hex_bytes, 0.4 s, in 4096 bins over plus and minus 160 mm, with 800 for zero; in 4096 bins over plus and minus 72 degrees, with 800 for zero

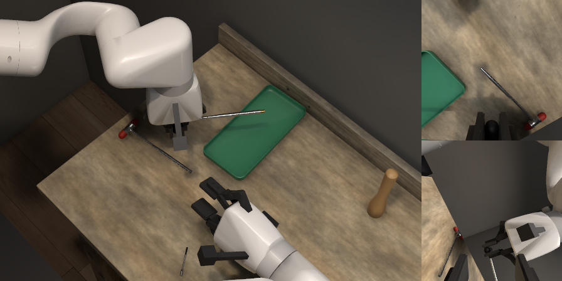R -6 1128 561, -70 -2 71, 27 -93 24, 50. L -71 1149 733, 0 100 0, -99 0 -14, 15. Camera 2136, 0 85 52, 100 0 0

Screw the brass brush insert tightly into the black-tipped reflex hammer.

80080080080080080070187B61A8A7802803669FFF
